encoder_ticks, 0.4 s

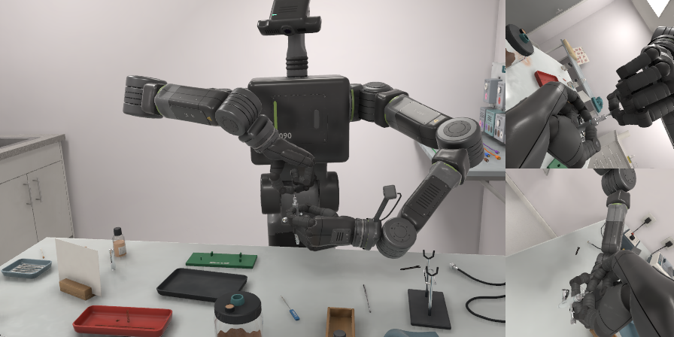R joints 104 30 -102 86 138 -63 -60, 446 -29 209, -5 6 -100, -23 97 7, 0, tips 18 36 106, 19 53 108, 7 44 67, -10 40 59, -21 39 54. L joints 78 28 -114 75 -147 -57 -38, 436 -40 176, -65 -73 21, -75 67 2, 0, tips 18 -36 106, 19 -55 108, 7 -45 62, -11 -43 55, -23 -42 51. Torso joints 370. Base. Camera 1378 -72 502, -97 -5 -24, -4 100 -4
3227,2392,886,3022,3613,1337,1371,0,18,36,106,19,53,108,7,44,67,-10,40,59,-21,39,54,2935,2362,757,2903,374,1395,1621,0,18,-36,106,19,-55,108,7,-45,62,-11,-43,55,-23,-42,51,370,0,0,2048

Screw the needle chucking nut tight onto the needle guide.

3396,2435,696,3221,3460,1649,1843,0,18,42,104,20,48,105,7,44,63,-10,41,57,-21,41,52,2936,2362,757,2904,375,1396,1622,0,20,-55,95,24,-35,91,7,-45,62,-11,-43,55,-22,-42,50,369,0,0,2048
